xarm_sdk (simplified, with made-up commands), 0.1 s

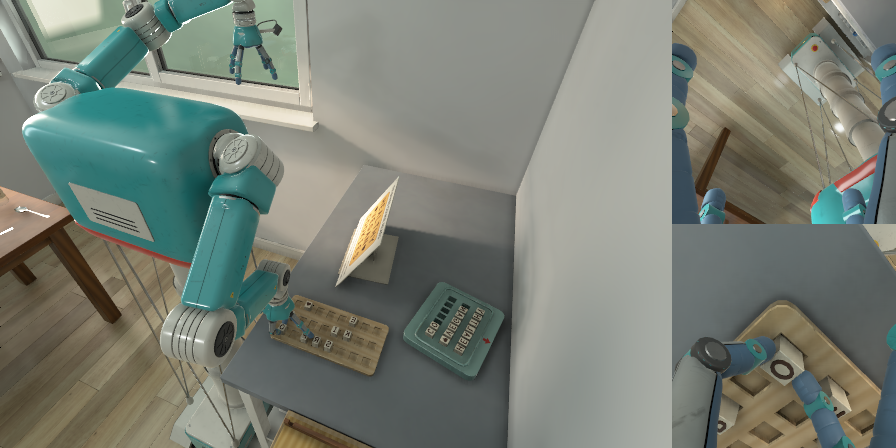R -11 -290 32, -2 0 -100, 100 1 -2, 20, tips 0 -17 123, 92 0 112, 0 17 124, -93 0 111. L 418 -16 568, 0 0 -100, 0 -100 0, 126, tips 0 73 123, 73 0 123, 0 -73 123, -73 0 123. Base. Camera -476 -656 894, 70 30 -65, 39 -92 0
right.set_servo_cartesian([-11.0, -289.9, 31.9, -179.0, -0.2, 90.3])
right.set_gripper_position(138)
right.move_thumb(0.0, -16.7, 123.5)
right.move_index(92.1, 0.0, 112.1)
right.move_middle(0.0, 17.1, 123.7)
right.move_ring(-93.0, 0.0, 111.4)
left.set_servo_cartesian([418.1, -15.9, 568.2, 179.9, -0.1, 0.0])
left.set_gripper_position(850)
left.move_thumb(0.0, 72.7, 123.1)
left.move_index(72.8, 0.0, 123.1)
left.move_middle(0.0, -72.8, 123.1)
left.move_ring(-72.8, 0.0, 123.1)
base.move(0.0, 0.0, 0.0)

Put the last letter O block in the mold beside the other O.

right.set_servo_cartesian([-10.8, -289.9, 36.9, -179.1, -0.1, 90.1])
right.set_gripper_position(33)
right.move_thumb(0.0, -14.8, 122.5)
right.move_index(95.2, 0.0, 109.1)
right.move_middle(0.0, 13.1, 122.7)
right.move_ring(-95.8, 0.0, 108.7)
left.set_servo_cartesian([418.0, -15.9, 568.2, 179.9, -0.2, 0.0])
base.move(0.1, -0.1, 0.0)
